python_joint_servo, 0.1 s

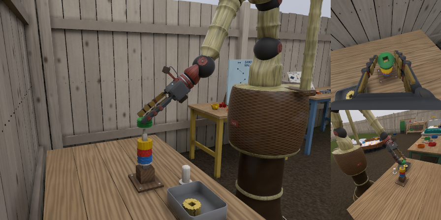R joints -24 10 61 76 -115 27 -39, 723 180 258, 76 -12 -64, -17 -99 -1, 53. Torso joints 320. Camera 937 979 474, -33 -92 -22, -94 34 0
arm.servo_j([-0.416, 0.179, 1.058, 1.334, -2.011, 0.479, -0.677])
arm.gripper.move(0.053)
torso.move(0.320)

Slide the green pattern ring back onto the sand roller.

arm.servo_j([-0.417, 0.182, 1.064, 1.328, -2.016, 0.481, -0.671])
arm.gripper.move(0.042)
